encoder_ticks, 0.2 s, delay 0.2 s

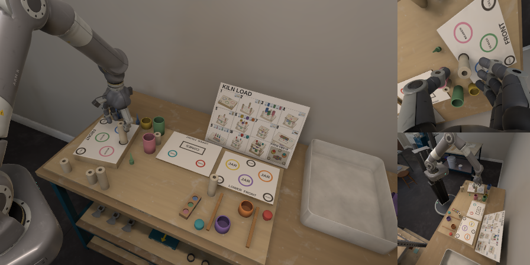R joints -42 44 -10 95 -1 50 -77, 536 343 995, -2 2 -100, 0 100 2, 63, tips 0 -44 176, 30 42 178, 0 42 178, -30 42 178. Torso joints 898. Base. Camera 174 -448 1711, 54 50 -67, 73 -68 8
1570,2546,1939,3125,2039,2613,1173,63,0,-44,176,30,42,178,0,42,178,-30,42,178,898,0,0,2048

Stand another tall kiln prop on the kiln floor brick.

1602,2467,1914,3150,2012,2684,1103,65,0,-45,176,30,43,178,0,44,178,-30,43,178,899,0,0,2048
